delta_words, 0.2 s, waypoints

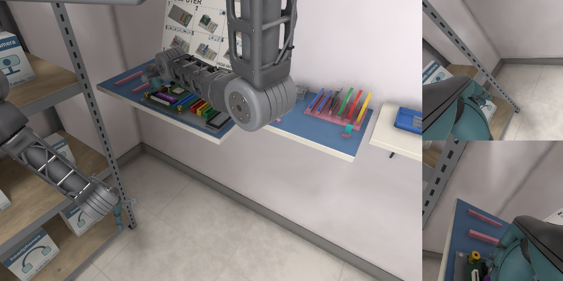R -202 450 818, -15 96 24, -49 -28 83, 0, tips 21 44 80, 17 51 125, 6 43 74, -10 40 67. L -307 732 501, 0 100 -1, 34 0 -94, 96, tips 15 12 123, 21 -106 124, 4 -106 125, -13 -107 122. Camera 1364, 0 64 77, 100 0 0

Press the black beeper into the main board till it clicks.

R right 4 down 23 near 10 tipnear 2 tipright 1t500500500i501494498m500500500r500499500 L near 3 tipaway 0
